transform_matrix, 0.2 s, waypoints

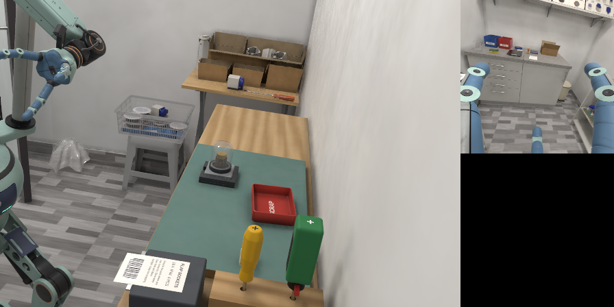R 265 -37 266, 30 -95 -11, -91 -25 -34, 142, tips 0 -82 147, 71 41 147, -71 41 147. Base. Camera 1093 -644 606, -42 80 -43, 85 51 12
matrix: -0.291 -0.907 0.304 0.265 -0.202 -0.253 -0.946 -0.037 0.935 -0.337 -0.110 0.266; gripper: 0.142; thumb: 0.000 -0.082 0.147; index: 0.071 0.041 0.147; middle: -0.071 0.041 0.147
base: 0.000 0.000 0.000

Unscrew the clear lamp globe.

matrix: -0.287 -0.909 0.303 0.270 -0.201 -0.253 -0.947 -0.035 0.937 -0.333 -0.110 0.265
base: 0.034 0.015 0.000
